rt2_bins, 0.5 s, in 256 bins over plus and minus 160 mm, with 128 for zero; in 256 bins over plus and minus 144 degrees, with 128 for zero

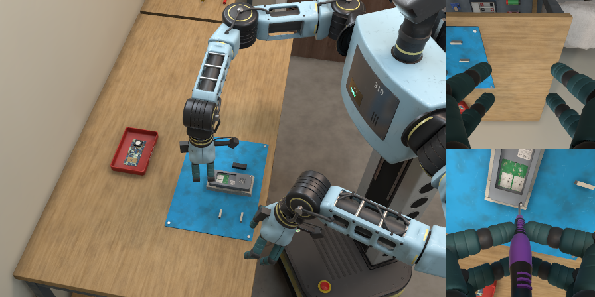R 522 -52 76, 0 1 -100, 23 97 1, 3, tips 18 -10 107, 19 9 107, -19 5 109, -19 -5 109. L 478 233 178, 31 -17 -94, 49 87 0, 58, tips 19 37 131, 19 -36 131, -19 -37 131, -19 36 131. Base. Camera 707 680 1135, -19 -59 -79, -95 31 0

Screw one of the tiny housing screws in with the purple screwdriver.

0 128 135 134 128 128 149 255 128 128 128 128 128 128 128 128 128 128 128 128 128 128 128 128 128 128 123 128 128 128 128 128 128 128 128 128 128 128 128 128 128 128
